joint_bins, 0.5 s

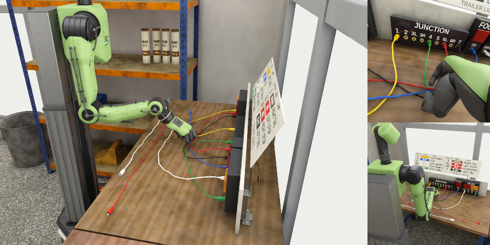R joints -3 5 105 -59 39, 499 -178 28, 19 30 -94, 87 -50 2, 7, tips 18 31 106, 18 63 108, 7 44 74, -10 40 66. Torso joints 773. Base. Camera 507 -1372 697, -2 90 -44, 100 2 0

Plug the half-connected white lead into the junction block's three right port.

129 128 126 129 128 19 128 128 128 128 128 128 128 128 128 128 128 128 128 63 120 181
